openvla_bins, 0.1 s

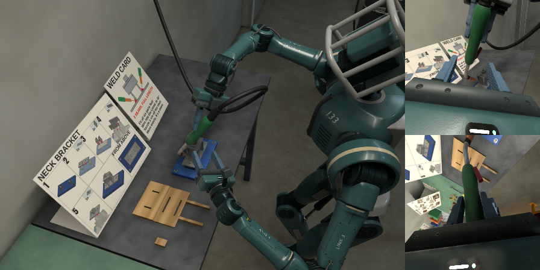R -4 -24 1170, -31 90 31, 88 14 46, 34. L 7 65 1146, -33 -72 60, 86 4 52, 62. Base. Camera 1117, -2 -69 -72

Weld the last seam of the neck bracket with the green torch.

126 135 127 133 128 129 56 126 134 129 132 130 129 144 128 128 128
